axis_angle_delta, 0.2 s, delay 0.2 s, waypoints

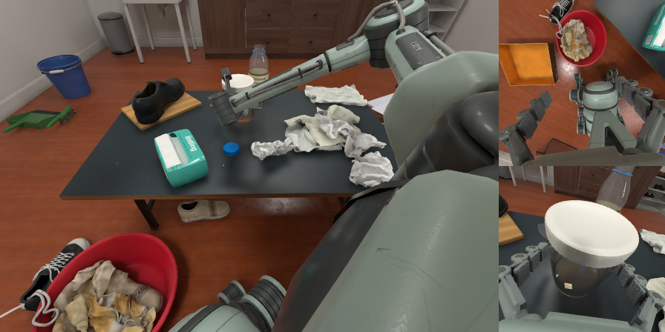R 616 -515 63, 57 -71 -41, -78 -63 0, 116. L 470 101 288, 0 0 -100, 9 -100 0, 116. Camera 125 -59 427, 49 -51 -71, -72 -70 0

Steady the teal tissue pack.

right position: -3.5 3.6 3.0; rotation: -0.10 -0.90 0.42 0.2
left position: 0.0 0.1 0.0
